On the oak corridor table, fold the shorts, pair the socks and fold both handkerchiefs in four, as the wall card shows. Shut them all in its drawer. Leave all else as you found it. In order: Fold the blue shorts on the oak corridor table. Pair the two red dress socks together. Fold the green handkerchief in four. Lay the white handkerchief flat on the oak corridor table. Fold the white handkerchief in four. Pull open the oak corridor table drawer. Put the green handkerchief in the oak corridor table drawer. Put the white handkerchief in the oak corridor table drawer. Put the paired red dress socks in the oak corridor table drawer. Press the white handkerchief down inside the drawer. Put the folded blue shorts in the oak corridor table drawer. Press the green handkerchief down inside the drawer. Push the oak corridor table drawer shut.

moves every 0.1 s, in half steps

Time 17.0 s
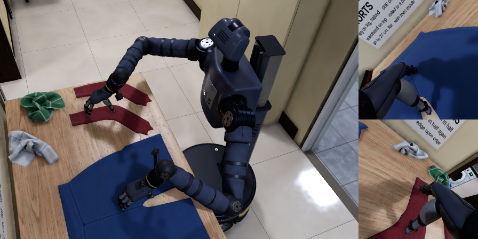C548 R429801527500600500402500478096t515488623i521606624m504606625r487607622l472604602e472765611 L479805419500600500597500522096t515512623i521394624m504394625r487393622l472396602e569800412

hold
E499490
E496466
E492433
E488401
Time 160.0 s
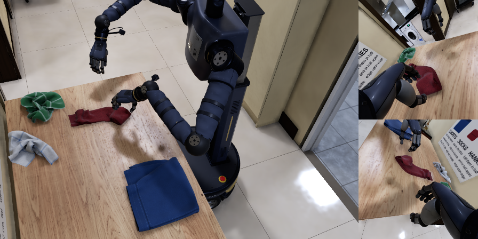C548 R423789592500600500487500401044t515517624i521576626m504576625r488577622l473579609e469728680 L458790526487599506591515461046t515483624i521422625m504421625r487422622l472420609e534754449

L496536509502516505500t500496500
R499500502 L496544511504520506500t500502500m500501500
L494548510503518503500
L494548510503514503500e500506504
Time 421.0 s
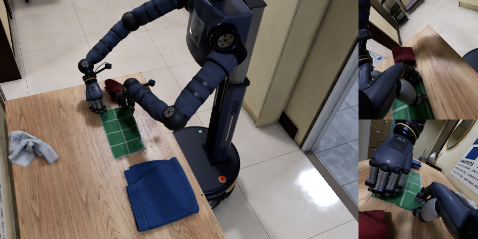C548 R430805537529592473521467408019t515531624i521564625m504564625r488559622l472561610e457739623 L461804541506599487546486412040t515481624i521426626m504425625r487425621l472423609e512734463

R500468500504512501500t500480501i500518501m500518501r500519501l498519502 L501466492500488500500
R503478499507524505500t500480500i500519500m500515500r500522500l500519500 L505480481499476497500
R501484498509530505500i500513499m500513499l500514499 L507486464499468497500
R501486498509530505500t500493499r500510499l502510498 L510490448498468499500
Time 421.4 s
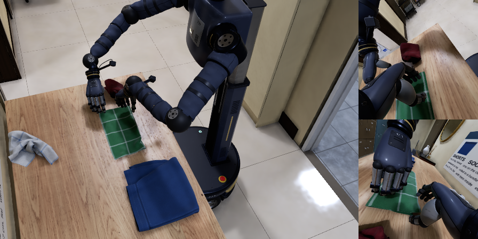C548 R430801537521594474506472404059t515510625i521584625m504583625r488582622l471583610e456736633 L462800536509599488561485422040t515481624i521426626m504425625r487425621l472423609e515733459

R500488496508530507500m500504500 L514494432498468499500
R500492496510530508500e482458523 L515494424498468499500
R499494497510532506500e476444512 L515494422499468497500
R499494497509530505500 L515496424499470497500
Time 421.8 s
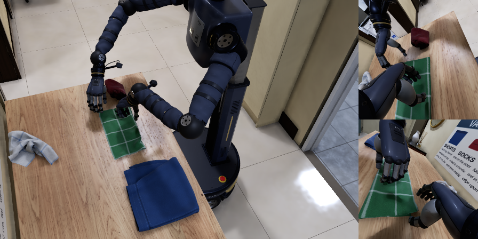C548 R429800536511597478485479403062t515508624i521585625m504585625r487586622l473587609e452727638 L465799520513599490577484439040t515481624i521426626m504425625r487425621l472423609e526731450

R501496498507524505500 L508498441498476499500
R501498498505516504500 L504500461498482499500
R500500500504514501500e484456481 L503500471500486500500
R499500502504514501500e492474493 L503500471500486500500
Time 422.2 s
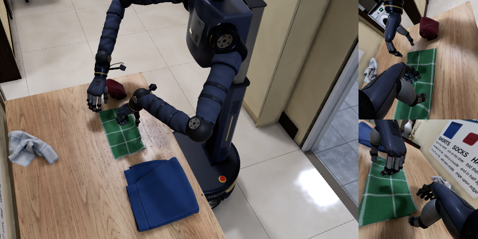C548 R429799536505598480474482405062t515508624i521585625m504585625r487586622l473587609e448715635 L466798511514599492585483450040t515481624i521426626m504425625r487425621l472423609e533729446

R505498498504516501500 L502500467498484499500
R506498496506522500500 L501500458499478497500
R503500497509530499500 L500500451499474497500e523486485
R499502497511532500500 L499500448499472497500e522486487
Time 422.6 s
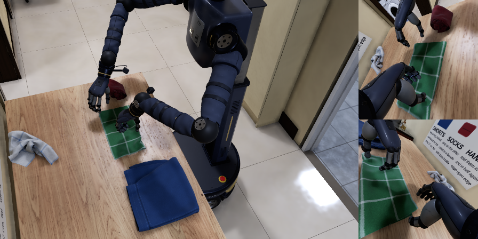C548 R430799536502599484457487411062t515508624i521585625m504585625r487586622l473587609e450723638 L466798502517598493592482465040t515481624i521426626m504425625r487425621l472423609e537727444

R502502494511532500500 L496502449500472500500e519490490
R507504494509532499500 L494504448500472500500
R510506495509532499500 L492506450499472497500
R510506497510530497500 L488506453499474497500
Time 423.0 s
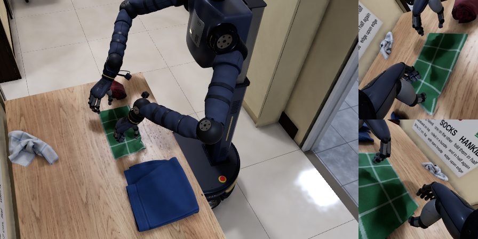C548 R431800535501600491437493422062t515508624i521585625m504585625r487586622l473587609e454731637 L465799491519598497597480484040t515481624i521426626m504425625r487425621l472423609e541725442

R512508496510530497500 L487506456501474498500
R513510494509532499500 L485508456500472500500
R516510493509530499500 L485508456498474499500
R513508494509526499500 L486506460498478499500
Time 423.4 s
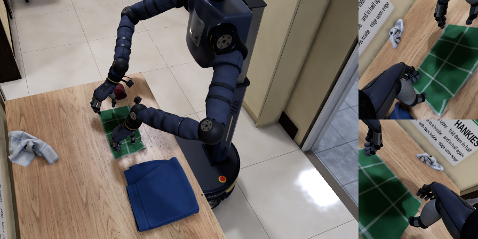C548 R434802534501600497422499438062t515508624i521585625m504585625r487586622l473587609e456737631 L462801482520598501598480503040t515481624i521426626m504425625r487425621l472423609e542726442

R510508495507520498500 L488506470499480497500
R510508497507516498500 L491506479501484498500
R507506498504510500500 L494504489500492500500
L496502494
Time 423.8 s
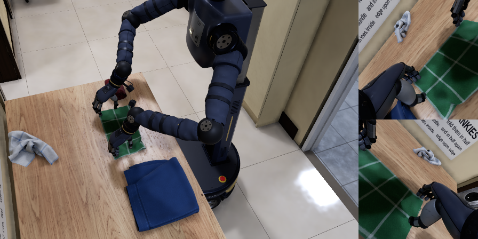C548 R436803534501600501416502446062t515508624i521585625m504585625r487586622l473587609e457739627 L460802478521598503597479513040t515481624i521426626m504425625r487425621l472423609e542726442

hold
hold
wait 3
L501500503
hold
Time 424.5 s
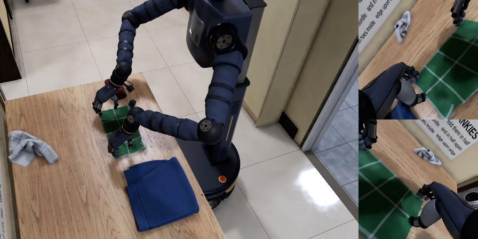C548 R436803534501600501416502446062t515508624i521585625m504585625r487586622l473587609e457739627 L460802478521598503597479512040t515481624i521426626m504425625r487425621l472423609e542726442

R499500502 L499500502
hold
hold
R500506500 L500506500
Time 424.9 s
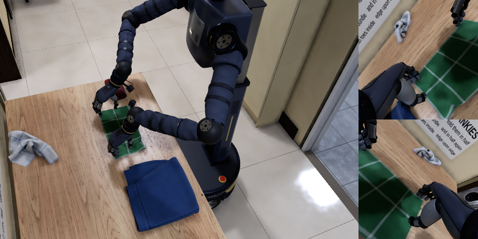C548 R435803534501600501416502446062t515508624i521585625m504585625r487586622l473587609e457739627 L460802478521598503597479512040t515481624i521426626m504425625r487425621l472423609e541726442

R500512500 L500512500
R502516501 L500514500
R502518501 L500514500
R500518500 L502516501
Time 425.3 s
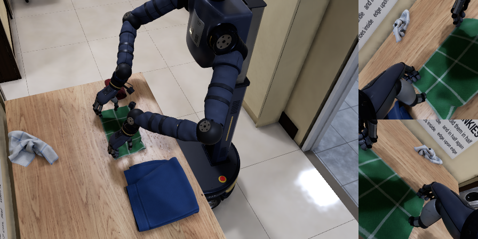C548 R436807534501600501416502446062t515508624i521585625m504585625r487586622l473587609e458741626 L460805478521598503597479512040t515481624i521426626m504425625r487425621l472423609e541728443

R500516500 L502516501
L500510500
hold
hold
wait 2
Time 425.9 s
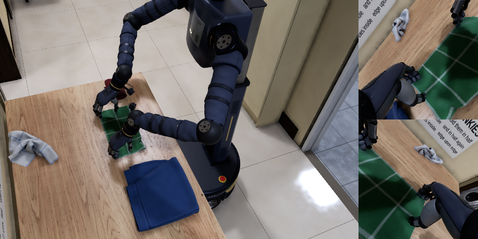C548 R436808534501600501416501446062t515508624i521585625m504585625r487586622l473587609e459741626 L460807478520598502597479512040t515481624i521426625m504426625r487425621l472423609e541729443

hold
Ri500490500m500491501r500489500l497495501
Rm500492501
Ri500490500m500491501r500489500l498496501 Li500498500
Ri500491500m500491500r500490500l501496500
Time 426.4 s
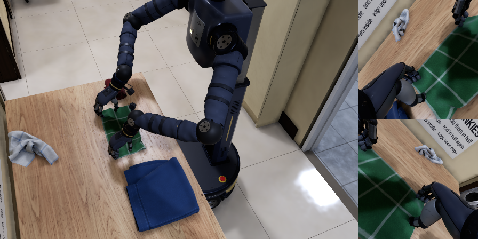C548 R435808534501600501416501446054t515508624i521576625m504578626r487575622l470583610e459741626 L460807478520598502597479512040t515481624i521426625m504426625r487425621l472423609e541729443

Rm500491500l501497500
Rm500492500
Rl501497500 Lm501500500
hold
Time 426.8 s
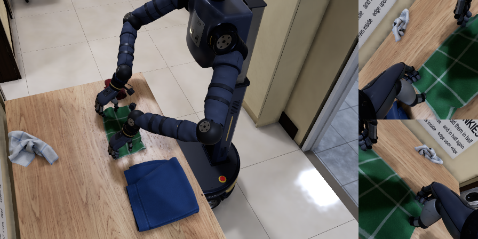C548 R436808534501600501416501446045t515508624i521569625m504568625r487568622l471578610e459741626 L460807478520598502597479512040t515481624i521426625m504426625r487425621l472423609e541729443

hold
Rl501498499
Li500498501
Rl500498499 Lm499500500
R501504503500502500500l500498500
R501502503495502509500 Li500497500
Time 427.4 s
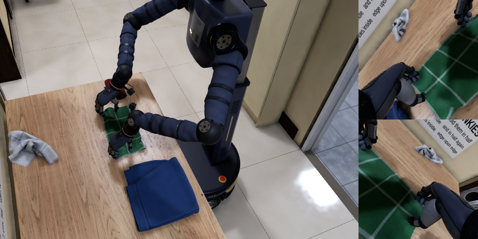C548 R436808534500600500415500447045t515508624i521569625m504568625r487568622l472574609e459741626 L460807478520598503597479512039t515481624i521426626m504426625r487425621l472423609e541729443

R503498503490500515500
R503498503
hold
R500502500499500502500
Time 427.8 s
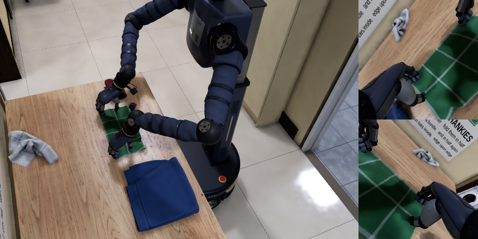C548 R436807534494600496416493447045t515509624i521569625m504567626r487568622l472574609e460743629 L460807478520598502597479512040t515481624i521426625m504426625r487425621l472423609e541729443

hold
hold
Ri500493500m500493500r500494500l500494500
Ri501494500m500491499r500489497l499490500
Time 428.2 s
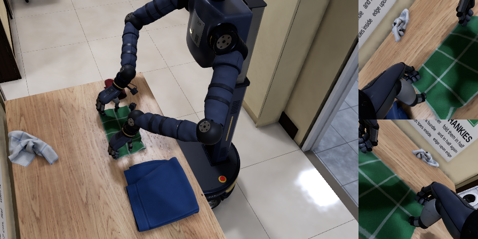C548 R436807534493600496416492447041t515509624i521565625m504564626r487565622l472570610e460743629 L460807478520598503597479512040t515481624i521426625m504426625r487425621l472423609e541729443

Ri500494500m500491498r500489497l499490500
Ri500494500m501490497r501489496l501491500 Li501497501
Ri499494500m501491497r501491497
Ri500494500r501493498
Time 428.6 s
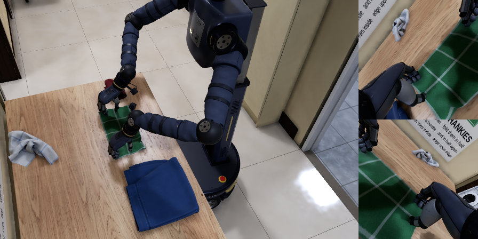C548 R436807534493600496416492447031t515509624i521558626m505552622r488551617l473560610e460743629 L460807478520598502597479512040t515481624i521426626m504426625r487425621l472423609e541729443

Ri500495500
hold
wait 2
Li500496500
hold
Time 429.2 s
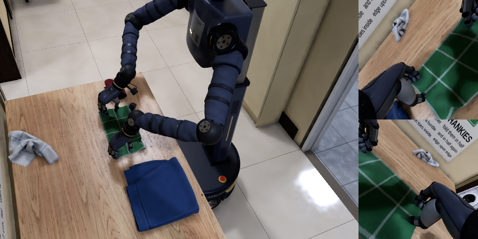C548 R436807534493600496416492447028t515509624i521554626m505550622r489548617l473559610e460743629 L460807478520598502597479512040t515481624i521426625m504426625r487425621l472423609e541729443

R497504501501500498500
R496508500506500490500
R494510498511500483500
R497508497510500487500
